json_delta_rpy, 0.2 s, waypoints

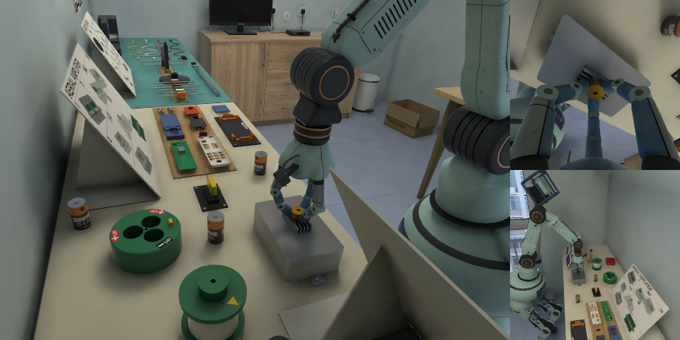R 327 127 906, 0 0 -100, 49 -87 0, 19, tips 0 -18 145, 15 10 146, -16 6 146. Base. Camera 401 634 1287, 2 -86 -51, -100 -6 6

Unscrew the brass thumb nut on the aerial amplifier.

{"arm": {"position": {"x": -0.3, "y": 0.1, "z": 1.1}, "rotation": {"roll": -0.2, "pitch": -0.2, "yaw": 27.0}, "grip": 0.03, "thumb": {"thumb_x": 0.0, "thumb_y": 18.0, "thumb_z": -9.2}, "index": {"index_x": -26.0, "index_y": -16.3, "index_z": -17.8}, "middle": {"middle_x": 25.8, "middle_y": -11.1, "middle_z": -16.5}}}
